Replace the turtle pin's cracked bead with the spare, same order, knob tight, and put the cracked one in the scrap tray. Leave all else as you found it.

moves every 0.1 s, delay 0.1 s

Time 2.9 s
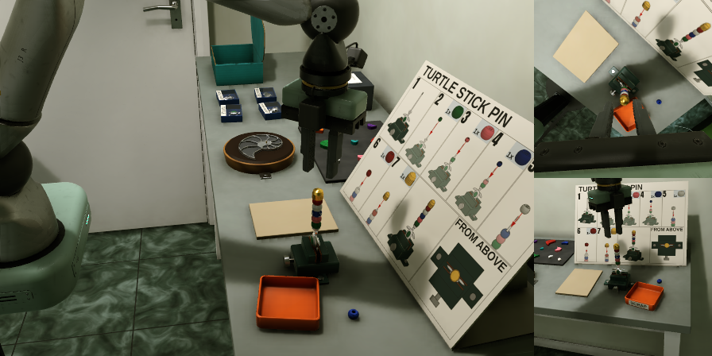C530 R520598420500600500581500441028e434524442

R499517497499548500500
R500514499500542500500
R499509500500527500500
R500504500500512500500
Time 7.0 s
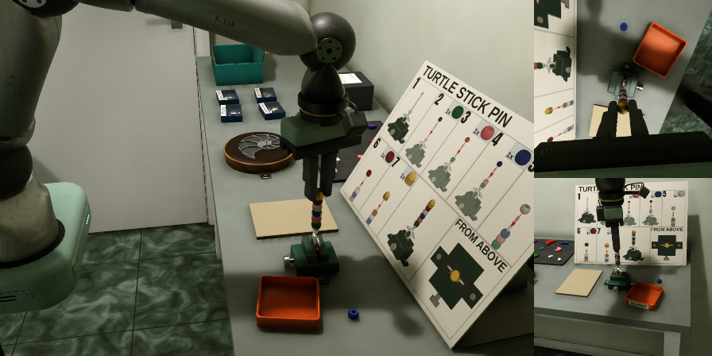C530 R520607418500600500417500445016e432527420

R500501501500450500500
R500501501500470500500
R500501501501490500500
hold
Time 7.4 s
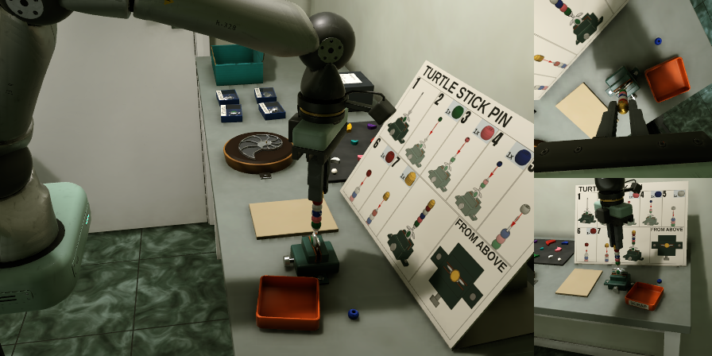C530 R520607418500600500461500408016e431528415

hold
R500501501500502501510
R500501501500506501508
R500501501500524500500
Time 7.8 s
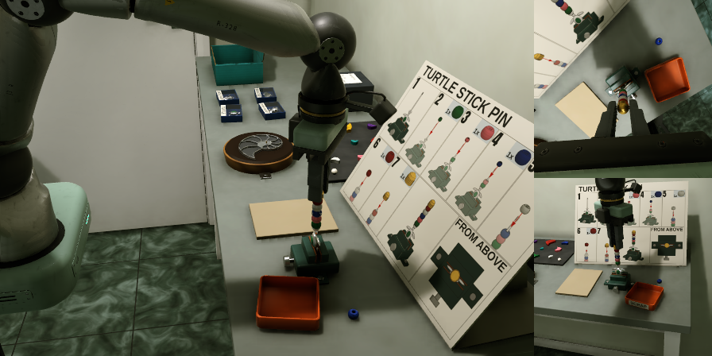C530 R520607419500600500460500408026e432528414

R500500500500543500500
R500499500500551500500
R500499499500552500500
R499500499500552500500
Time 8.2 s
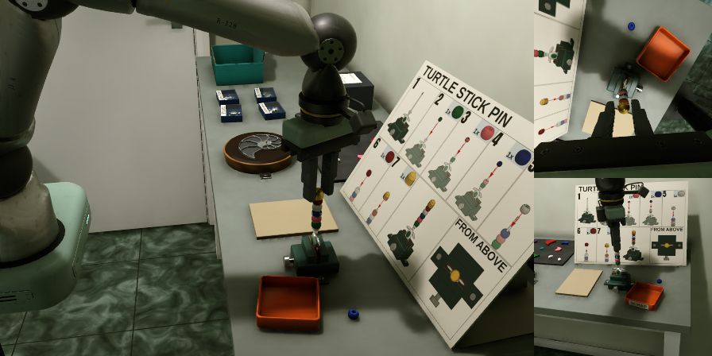C530 R520607419500600500413500451024e432527418

R500500500500552500500
R500500501500552500500
R500500500499552500500
R500500500499552500500
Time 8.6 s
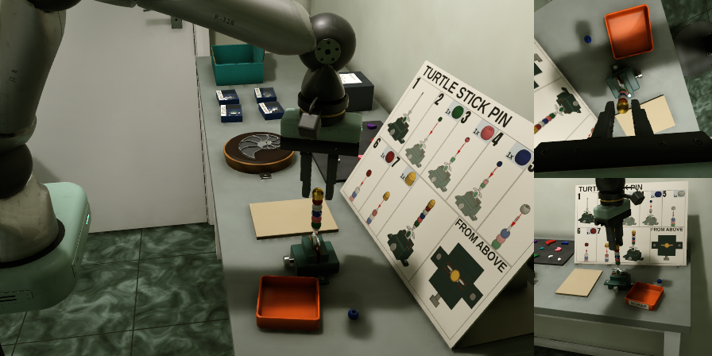C530 R520607418500600500404500530024e432526423

R500500500500552500500
R500500499500552500500
R500500500500551500500
R500500501500552500500
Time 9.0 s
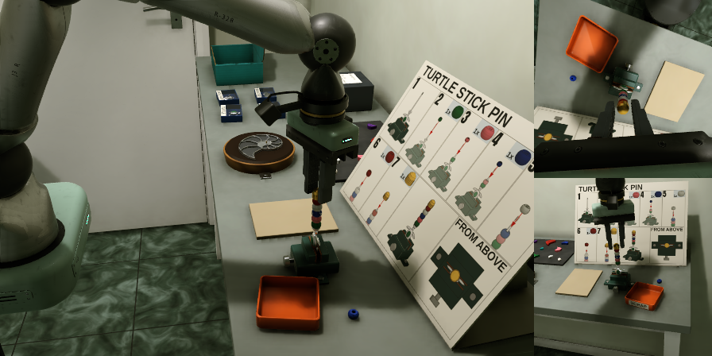C530 R520607418500600500455500589024e433525428

R500500500500552500500
R500500499500551500500
R500500500500552500500
R500500500500552500500
